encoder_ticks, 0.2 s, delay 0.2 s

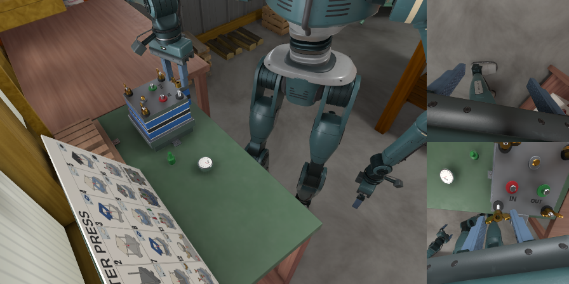R joints 66 70 -61 129 -92 100 64, 346 -281 1066, 0 0 -100, -14 -99 0, 43. L joints 6 35 -93 50 -162 15 -25, 97 327 495, -1 -1 -100, 99 -17 -1, 110. Torso joints 487. Camera 853 134 1533, -55 -35 -75, -46 88 -7
2800,2849,1357,3512,1000,3185,2775,43,2120,2443,986,2618,207,2224,1768,110,487

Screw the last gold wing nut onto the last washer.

2798,2848,1356,3508,996,3183,2791,33,2120,2443,986,2618,207,2224,1768,110,487
